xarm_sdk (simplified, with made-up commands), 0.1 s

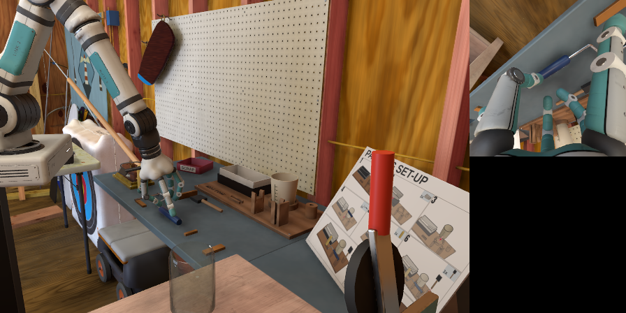R 478 -72 69, 25 12 -96, 86 42 28, 33, tips 0 -26 145, 109 -35 132, 14 19 145, -14 19 145, -112 -37 130. Base. Camera 462 -1102 480, 20 94 -26, 98 -21 2
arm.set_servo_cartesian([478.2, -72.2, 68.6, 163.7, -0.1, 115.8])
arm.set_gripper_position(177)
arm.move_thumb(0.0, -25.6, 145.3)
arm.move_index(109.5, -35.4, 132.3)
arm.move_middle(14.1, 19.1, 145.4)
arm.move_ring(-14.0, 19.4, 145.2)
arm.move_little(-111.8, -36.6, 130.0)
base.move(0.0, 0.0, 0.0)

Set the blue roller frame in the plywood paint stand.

arm.set_servo_cartesian([478.0, -72.6, 65.8, 163.7, -0.1, 115.8])
arm.set_gripper_position(201)
arm.move_thumb(0.0, -26.5, 146.3)
arm.move_index(112.5, -36.4, 129.3)
arm.move_middle(15.7, 21.8, 146.7)
arm.move_ring(-15.5, 22.3, 146.5)
arm.move_little(-112.5, -36.4, 129.1)
base.move(0.0, -0.2, 0.0)
